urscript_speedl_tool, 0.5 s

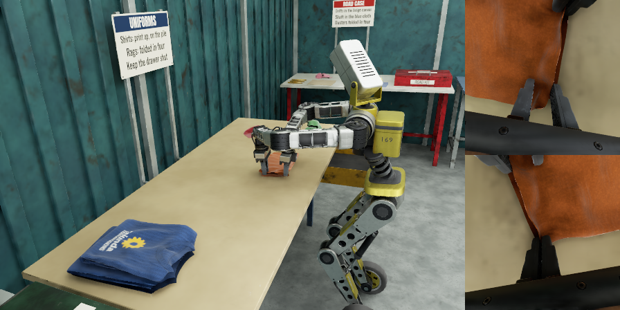R 223 777 1666, -4 99 13, 36 -11 93, 2. L 125 778 1704, 10 99 3, -35 7 -93, 24. Base. Camera 1620, -2 37 93, 100 5 0

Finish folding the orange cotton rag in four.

speedl(in_tool([-0.001, -0.016, 0.008, 0.00, 0.00, 0.00]), a=5) # right
rq_move(245) # right
speedl(in_tool([0.000, 0.026, -0.001, -0.03, -0.02, 0.00]), a=5) # left
rq_move(139) # left
set_base([0.000, 0.000, 0.000])
